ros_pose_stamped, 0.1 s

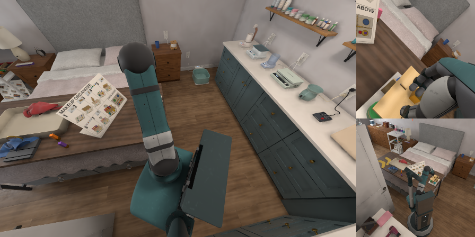R 412 -435 1002, 1 1 -100, 59 -81 0, 30, tips 15 24 125, 21 70 125, 4 70 125. Base. Head -70 55. Camera -35 105 1648, 20 -54 -82, -94 -34 0
pose: {position: {x: 0.4115, y: -0.4350, z: 1.0023}, orientation: {x: -0.950, y: -0.311, z: -0.006, w: 0.003}}
gripper: {position: 0.0304}
thumb: {thumb_x: 0.0154, thumb_y: 0.0241, thumb_z: 0.1246}
index: {index_x: 0.0213, index_y: 0.0696, index_z: 0.1254}
middle: {middle_x: 0.0040, middle_y: 0.0696, middle_z: 0.1251}
base: {forward: 0.0000, left: 0.0000, turn_left: 0.000}
head: {pan: -1.222, tilt: 0.958}

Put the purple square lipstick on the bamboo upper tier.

pose: {position: {x: 0.4086, y: -0.3786, z: 0.9971}, orientation: {x: -0.934, y: -0.357, z: 0.007, w: -0.001}}
thumb: {thumb_x: 0.0153, thumb_y: 0.0247, thumb_z: 0.1238}
index: {index_x: 0.0214, index_y: 0.0695, index_z: 0.1254}
middle: {middle_x: 0.0043, middle_y: 0.0695, middle_z: 0.1252}
head: {pan: -1.220, tilt: 0.959}
